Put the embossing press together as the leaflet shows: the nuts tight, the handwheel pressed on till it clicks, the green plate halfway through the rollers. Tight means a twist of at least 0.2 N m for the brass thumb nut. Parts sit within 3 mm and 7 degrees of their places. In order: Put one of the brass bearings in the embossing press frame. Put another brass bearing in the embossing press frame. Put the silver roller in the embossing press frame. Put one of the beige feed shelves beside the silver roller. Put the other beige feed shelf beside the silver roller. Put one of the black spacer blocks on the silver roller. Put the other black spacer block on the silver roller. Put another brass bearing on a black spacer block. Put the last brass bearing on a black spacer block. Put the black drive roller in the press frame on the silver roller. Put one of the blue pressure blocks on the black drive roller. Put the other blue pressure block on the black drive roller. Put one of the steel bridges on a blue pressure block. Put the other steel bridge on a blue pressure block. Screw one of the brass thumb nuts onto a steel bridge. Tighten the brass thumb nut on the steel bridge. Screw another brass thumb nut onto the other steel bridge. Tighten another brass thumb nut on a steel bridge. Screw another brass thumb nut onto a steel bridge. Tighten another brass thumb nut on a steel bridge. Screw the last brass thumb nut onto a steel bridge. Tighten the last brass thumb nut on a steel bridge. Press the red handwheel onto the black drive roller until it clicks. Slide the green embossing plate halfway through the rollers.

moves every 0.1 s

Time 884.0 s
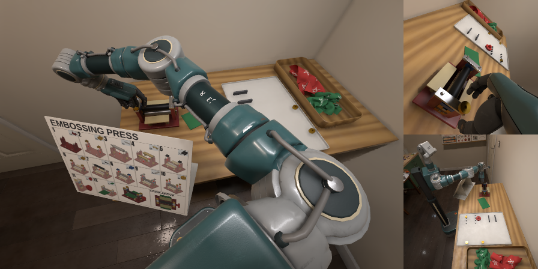C559 R431614353501600500599499515051t515514624i524580625m506579625r490540566l479539559e481552321 E464558

R519475495501485500500e528472518
R529490492501479500500e538468520
R536501490500476500500e541465517
R541503488499471500500e546469516
R545505487499465499500e554478516
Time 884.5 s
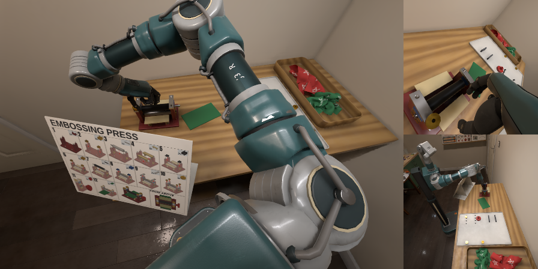C559 R448611349500600501583499555051t515514624i524580625m506579625r490540566l479539559e500535330 E464558

R547506487500461499500e560487515
R545506488500460499500e563493512
R543506488500460500500e564496507
R541506488500460500500
R539506488500460500500e574511499
